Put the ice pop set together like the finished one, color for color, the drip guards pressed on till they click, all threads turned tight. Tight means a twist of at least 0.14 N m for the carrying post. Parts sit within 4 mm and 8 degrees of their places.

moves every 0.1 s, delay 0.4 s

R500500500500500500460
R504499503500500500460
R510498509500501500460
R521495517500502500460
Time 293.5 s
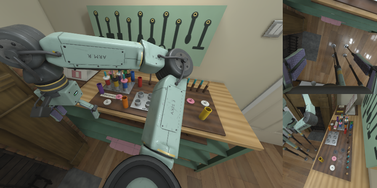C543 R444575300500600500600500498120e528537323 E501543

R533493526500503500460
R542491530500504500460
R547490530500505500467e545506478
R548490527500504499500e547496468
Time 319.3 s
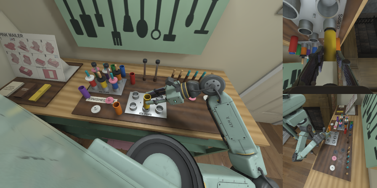C552 R513593316419557515481499402034e593607237 E526552

R500510500
R500505500
R500503500500500499513
hold
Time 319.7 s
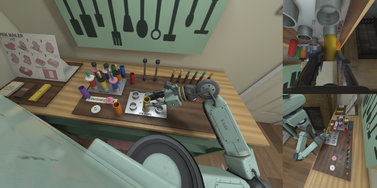C552 R512599317419556515481499402034e591611236 E526552

R500500500500500500500
hold
hold
hold
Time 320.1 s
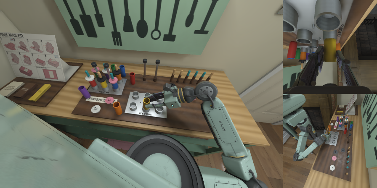C552 R512602317419557515481500402037e590613235 E526552

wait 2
R500493500500500500511
R500484500e507486504
R500471500
R500463500
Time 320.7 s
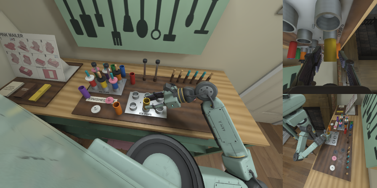C552 R512601316419557516481500402047e590613235 E526552

R497467500500500498500
R492477500499500496500
R485490499498500491500
R479498499498500487500
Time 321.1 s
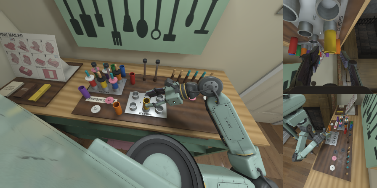C552 R512592316419557516481500402058e593607237 E526552

R475503498497500485500
R473504498497500484500
R472504498497500483500
R472504498497500483500
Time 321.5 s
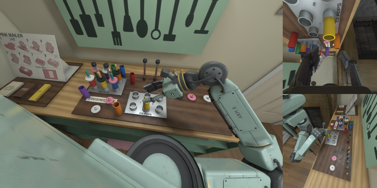C552 R508585316426565515481500402058e598594243 E526552

R473504499496500483500
R474503499496500483500
R473503499497500483500
R473503498497500483500e464448546
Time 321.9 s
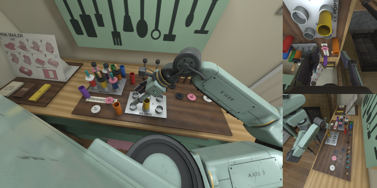C552 R496586316444582511481500402058e599572256 E526552

R473503498497500483500e460461551
R473503498497500483500e454470554
R474503498497500483500e451476550
R476503499497500484500e451481544
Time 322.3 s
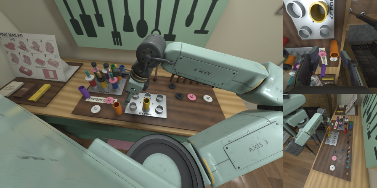C552 R485588315466594506481500402058e590545275 E526552

R482504499498500489500e462490532
R489504499499500493500e477498521
R495502499
hold
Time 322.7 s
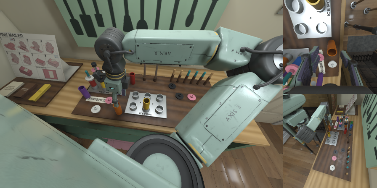C552 R474589314491600501481500402058e571531296 E526552

R500500500
hold
R500501500
R500506500e500507505
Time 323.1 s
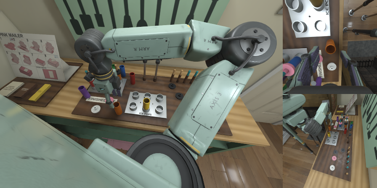C552 R470590314500600500480500402058e559529306 E526552

R500513499e500515510
R500524499e501528518
R500531499e500537522
R500527499e500529516
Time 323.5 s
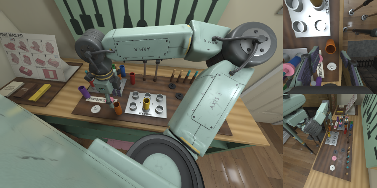C552 R470591314500600500480500402058e560529306 E526552

R500519499500500500473
R500509499
R500504500
hold
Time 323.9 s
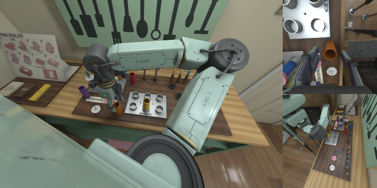C552 R469601314500600499481499402058e560539313 E526552

hold
hold
hold
R500500500500500500495
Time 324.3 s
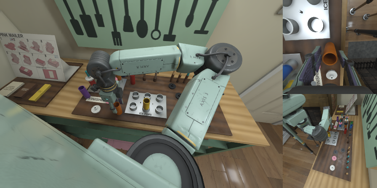C552 R470605313500600500481500402042e560543315 E526552

hold
hold
R500493500
R501484500
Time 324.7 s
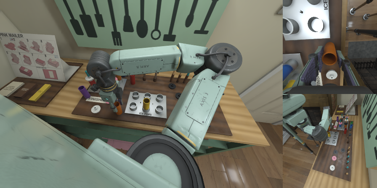C552 R469605313500600500481500402034e560543315 E526552

R502470501
R505460503
R514461509
R524469514
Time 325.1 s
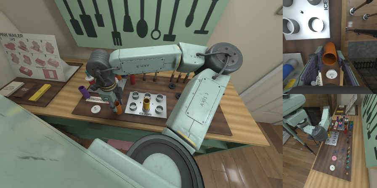C552 R469603313500600500481500402034e560543315 E526552

R535481520
R542493524
R547500525
R548504523e529513472
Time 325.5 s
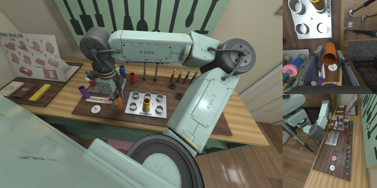C552 R474588316500600500481500402034e562539311 E526552

R548505519e528505465
R549505516e526505464
R550505513e523499460
R552505511e522502460
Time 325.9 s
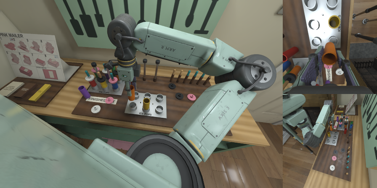C552 R491585325499600499481499402034e574545302 E526552

R549506508e517498461
R547508506e514498463
R534509504e509500474
R519509503
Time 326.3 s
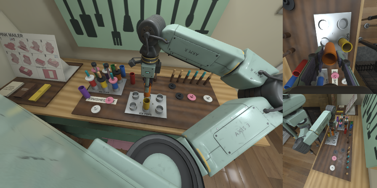C552 R512587332499600499481499402034e585547287 E526552

R508506502
hold
hold
hold
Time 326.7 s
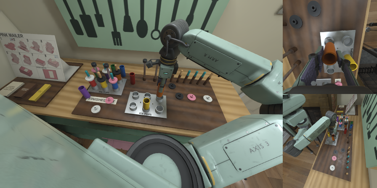C552 R529590334499600500481499402034e591547273 E526552

hold
R499505500
R498510499
R499517499
R500521500
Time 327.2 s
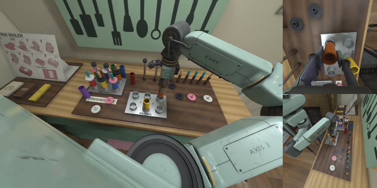C552 R530591334500600500481500402034e592548271 E526552

R500519500
R500512500
R500506500
R500503500500500500513
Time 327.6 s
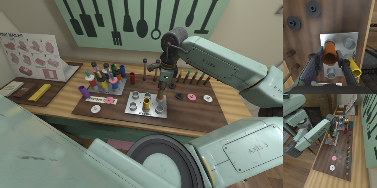C552 R530596334500600500481500402034e593550272 E526552

hold
R500499500
hold
hold
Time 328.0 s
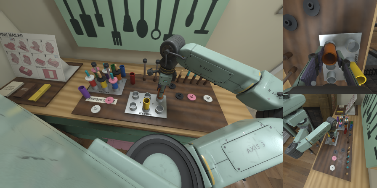C552 R530601334500600500481500402034e593552272 E526552

hold
R499494500500499500500
R496486501500498500511
R488478504500496500500
R478476508500493500500
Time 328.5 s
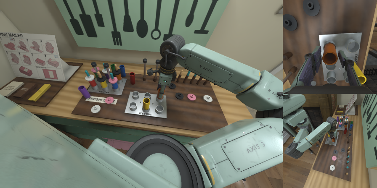C552 R529601334500600500481500402047e593552272 E526552

R465481513500489500500
R456488516500485500500
R454495520500484500500
R455498524500483500500
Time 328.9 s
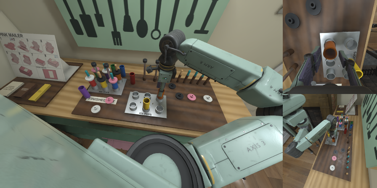C552 R527596335500600500484500401052e592550274 E526552

R459499529500483500500
R464500533501483500500
R469500539501483501500
R474500543501484501500
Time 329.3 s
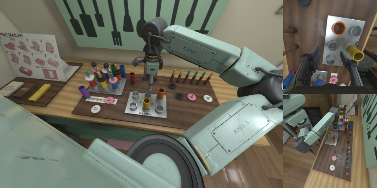C552 R511590341500600499503499400058e583545290 E526552

R478500545501484501500
R481501542501486500500
R487502532501489500500
R492502521501493500500
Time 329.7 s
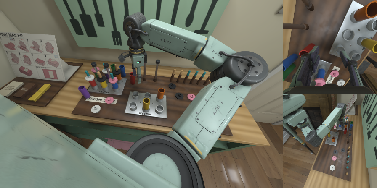C552 R495589355501600499527499404058e570545307 E526552

R498502510501497500500
hold
hold
hold
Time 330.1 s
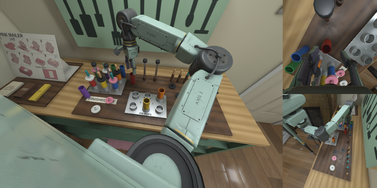C552 R487590371500600499546499411058e557547318 E526552

R500505498
R500513497
R500524497
R500530498
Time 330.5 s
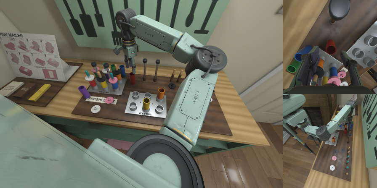C552 R486590374500600500549499413058e556547320 E526552

R500527499
R500519500500500500473
R500510500
R500504500
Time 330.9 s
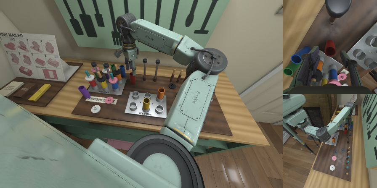C552 R486596373500600500548500412058e557550320 E526552

hold
hold
hold
hold
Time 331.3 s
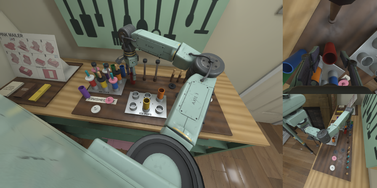C552 R486604373501600500548499412054e558554320 E526552

hold
R500500500500500500495
hold
hold
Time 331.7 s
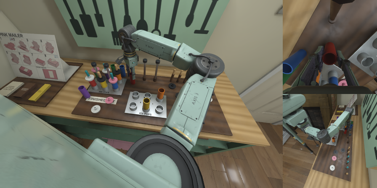C552 R486604373501600500548500412034e558554320 E526552

R500492499
R500484496
R501474487
R502470476
R503474464
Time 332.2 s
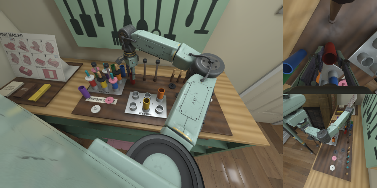C552 R486604373500600500548500412034e558554320 E526552

R503482453
R504491448
R504495445
R504497446
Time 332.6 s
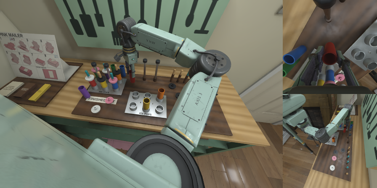C552 R487595368500600500548500412034e560549317 E526552

R504497445
R504499448
R504502451
R503505465
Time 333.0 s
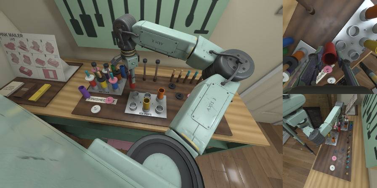C552 R488590347500600501548501413034e568545309 E526552

R501507478
R500506490
hold
hold
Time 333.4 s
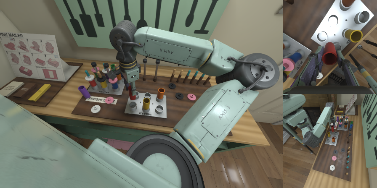C552 R490589326501600501548501413034e575544301 E526552

hold
R500504499
R499509498
R499516499
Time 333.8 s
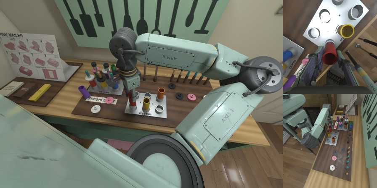C552 R490591320500600500548500412034e576544299 E526552

R500520500
R500518500
R500512500
R500506500
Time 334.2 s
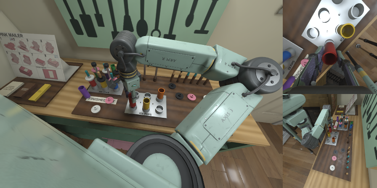C552 R490594319501600500548500413034e577545299 E526552

R500503500500500500513
hold
R500499500
hold
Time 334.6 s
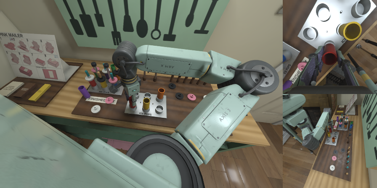C552 R490600319500600500548500413034e577548300 E526552

hold
hold
hold
hold
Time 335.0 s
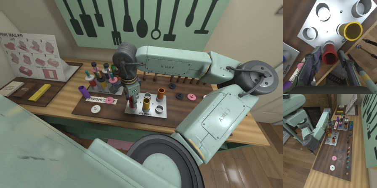C552 R490601319500600500548500413047e577548300 E526552

R500492500
R499483500500500500511
R496470501
R491462503
R480465507500499500500
R468474510500498500500
R457487513500497500500
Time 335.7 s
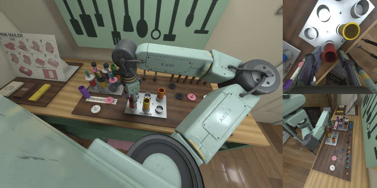C552 R490597319500600500548500412049e577547300 E526552

R450497515500497500500
R449503516500497500500e453505539
R448506516e452511538
R448508516500498501500
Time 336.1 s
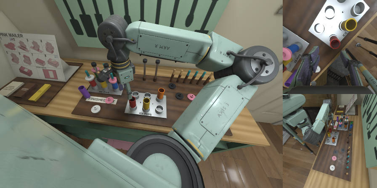C552 R482583322500600500550500413058e569539304 E526552

R448507516501497501500
R448506515501497501500
R450506516501497501500
R449507516501497501500
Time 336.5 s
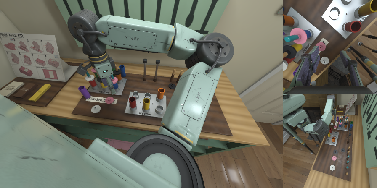C552 R461584328501600499553499415058e549538319 E526552

R449507516501497501500
R450507515
R454507515500498500500
R465507511500498500500
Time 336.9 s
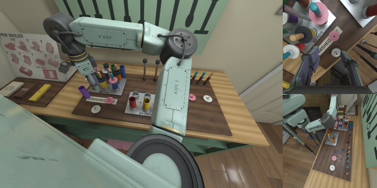C552 R440586335501600499556499417058e528538327 E526552

R478507508501498501500
R490504504
hold
hold
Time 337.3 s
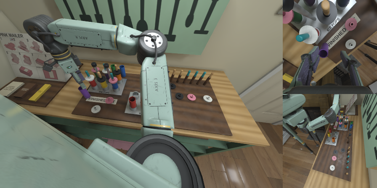C552 R419589341501600499559499419058e507540330 E526552

hold
R501506499
R502513497
R502524497
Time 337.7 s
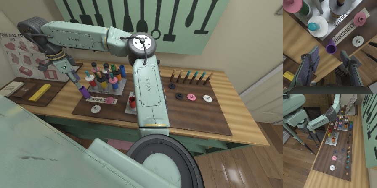C552 R413591343500600500560499420058e501542331 E526552

R501530498
R500528499
R500519500500500500473
R500510500
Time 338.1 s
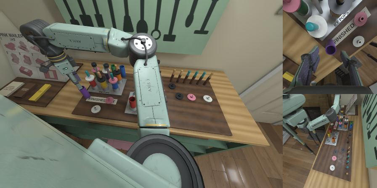C552 R413593342500600500560500420058e502543331 E526552

hold
hold
R500500500
hold
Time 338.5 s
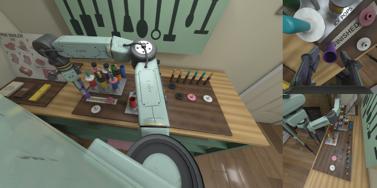C552 R414604342500600500560500420058e503547333 E526552

hold
hold
R500500500500500500495
hold
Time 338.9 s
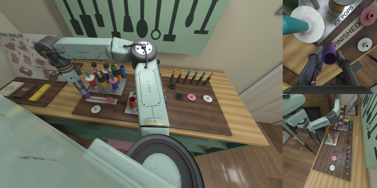C552 R414605342500600500560500420035e503548333 E526552

hold
R500492500
R501481500
R504466500
R510457500
